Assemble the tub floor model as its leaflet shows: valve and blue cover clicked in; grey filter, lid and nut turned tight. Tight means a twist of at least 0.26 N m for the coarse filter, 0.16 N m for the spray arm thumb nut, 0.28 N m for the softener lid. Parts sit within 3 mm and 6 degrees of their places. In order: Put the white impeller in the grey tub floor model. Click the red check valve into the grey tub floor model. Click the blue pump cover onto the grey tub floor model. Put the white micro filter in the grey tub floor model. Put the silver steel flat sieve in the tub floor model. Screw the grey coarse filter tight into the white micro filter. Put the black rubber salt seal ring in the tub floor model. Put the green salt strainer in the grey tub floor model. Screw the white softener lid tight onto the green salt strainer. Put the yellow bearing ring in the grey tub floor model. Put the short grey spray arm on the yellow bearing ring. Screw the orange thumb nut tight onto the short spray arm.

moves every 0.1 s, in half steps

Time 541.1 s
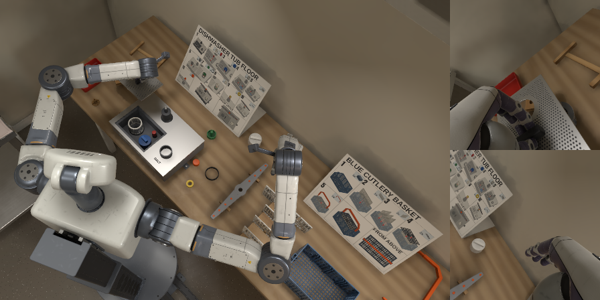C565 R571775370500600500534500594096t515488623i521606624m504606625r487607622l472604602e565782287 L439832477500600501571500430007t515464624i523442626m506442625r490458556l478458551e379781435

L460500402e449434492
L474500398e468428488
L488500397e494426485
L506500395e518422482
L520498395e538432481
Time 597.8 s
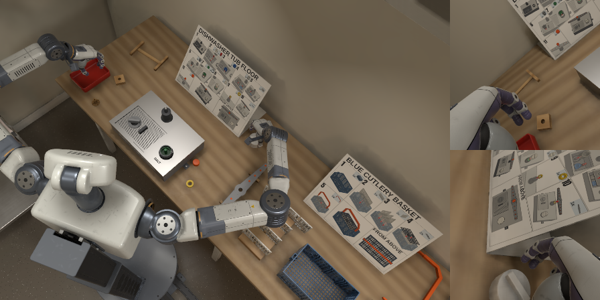C565 R567857429500600500473500596072t515503624i524591625m506590625r490540566l479539560e567785329 L396816478500600500426500433046t515484624i524422625m506423625r490460566l479461559e317769407

R500530500
R500528498
R500518500
hold
hold
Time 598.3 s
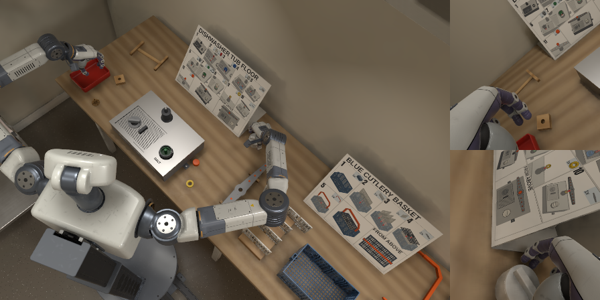C565 R567863429500600500473500596072t515503624i524591625m506590625r490540566l479539560e567788330 L396816478500600500426500433046t515484624i524422625m506423625r490460566l479461559e317769407

hold
Rt500507500i500495500m500495500
hold
Rt500506500i500495500m500495500
Rt500505500i500495500m500495500
Rt500505500i500495500m500495500
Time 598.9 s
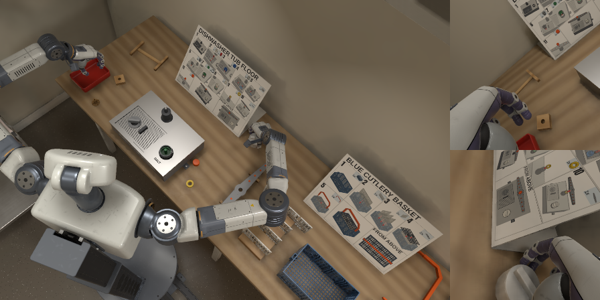C565 R567863429500600500473500596056t515512624i524583625m506583626r490540566l479539560e567788330 L396816478500600500426500433046t515484624i524422625m506423625r490460566l479461559e317769407

Ri500495500m500495500
Rt500499500i500495500m500500499
Rt500507500i499497500m500497499r500500499l500500499
Rt501517498i499494499m500493498r500500497l500500498
Rt502524496i499491499m500490498l501500497
Rt502522497m500490498r500500497
Rt501522497i499488499m500488498r500500497l501501497
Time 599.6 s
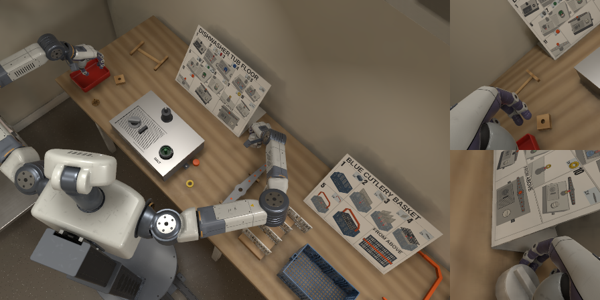C565 R567863429500600500473500596052t515514624i524581625m506581625r490540563l479539557e567788330 L396816478500600500426500433046t515484624i524422625m506423625r490460566l479461559e317769407

R500482500r500500497
R500452500r500500497l500500498
R498416500500498500500r500500497l500500498e502468484
R496388498500496500500e502460482
R477382495500478500500t502523496i499489499r500501497l500501498e500462486
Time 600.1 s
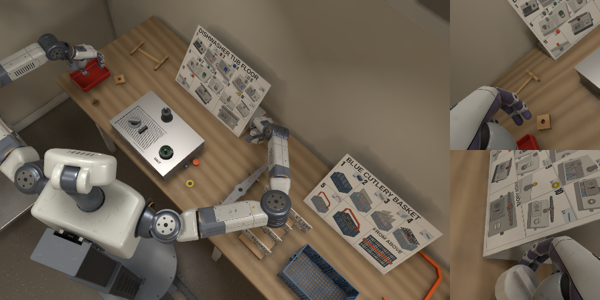C565 R566848429500600500472500596052t515513624i524580625m506580625r490540559l479540553e567782327 L396816478500600500426500433046t515484624i524422625m506423625r490460566l479461559e317769407

R450398488500450500500e500478496
R425428482500426500500e497490510
R413462478498412500500r499501499l500501499e493494529
R407486477498406500500
R405492477498404502500
